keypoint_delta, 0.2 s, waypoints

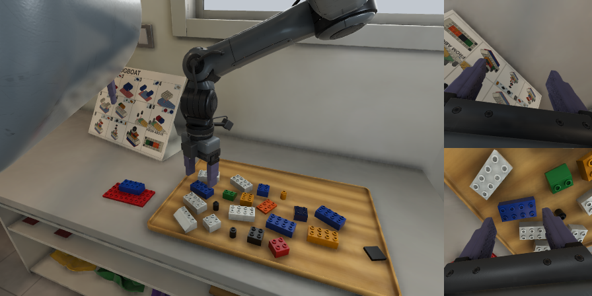R -49 385 551, 0 100 0, 76 0 -65, 72. L -392 242 752, 0 100 0, -99 0 -11, 94. Base. Camera 451, 1 47 88, 100 -2 0

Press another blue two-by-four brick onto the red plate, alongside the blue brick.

R503506500500500502499500501 L500500500 B500500500
